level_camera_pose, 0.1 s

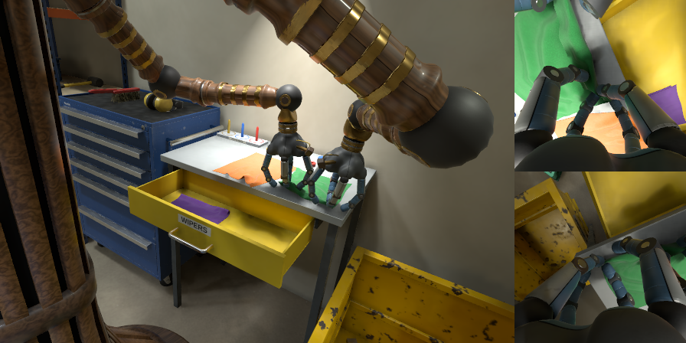R 261 450 812, -13 99 2, 15 0 99, 0, tips 0 -2 178, 43 0 179, 0 18 175, -42 0 179. L 137 451 924, 10 99 -3, -25 0 -97, 0, tips 0 4 174, 42 0 179, 0 -15 173, -43 0 179. Base. Camera 1342, 3 41 91, 100 -8 0
R565613453487599502515500599000t500500500i500500500m500500500r500500500 L534613481510599497475500403000t500500500i500500500m500500500r500500500 B500500500

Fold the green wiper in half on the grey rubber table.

R565613453487599502515500599018t500489504m500507501r499500501 Lt500485489i501500501m500521485
